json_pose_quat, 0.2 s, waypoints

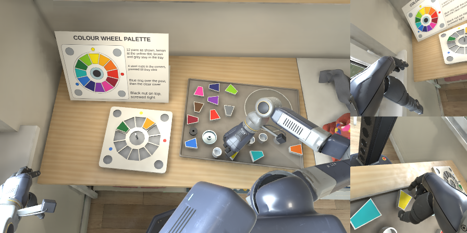R 312 -281 801, 0 0 -100, -33 95 0, 37, tips 15 11 124, 15 82 125, 6 43 74, -10 40 66, -21 39 60. L 316 353 1052, 0 0 -100, -100 0 0, 96, tips 15 12 123, 21 -106 124, 4 -106 125, -13 -107 122, -28 -104 102. Base. Camera 70 39 1847, 39 -13 -91, -33 -95 0
{"right": {"position": [0.312, -0.281, 0.801], "rotation": [0.000, 0.166, -0.986, -0.001], "gripper": 0.037, "thumb": [0.015, 0.011, 0.124], "index": [0.015, 0.082, 0.125], "middle": [0.006, 0.043, 0.074], "ring": [-0.010, 0.040, 0.066], "little": [-0.021, 0.039, 0.060]}, "left": {"position": [0.316, 0.353, 1.052], "rotation": [0.001, 0.707, -0.707, 0.000], "gripper": 0.096, "thumb": [0.015, 0.012, 0.123], "index": [0.021, -0.106, 0.124], "middle": [0.004, -0.106, 0.125], "ring": [-0.013, -0.107, 0.122], "little": [-0.028, -0.104, 0.102]}, "base": [0.000, 0.000, 0.000]}

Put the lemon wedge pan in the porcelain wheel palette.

{"right": {"position": [0.311, -0.281, 0.792], "gripper": 0.035, "thumb": [0.015, 0.013, 0.124], "index": [0.015, 0.080, 0.125], "ring": [-0.010, 0.041, 0.065]}, "left": {"position": [0.316, 0.354, 1.051]}, "base": [0.000, 0.001, 0.001]}
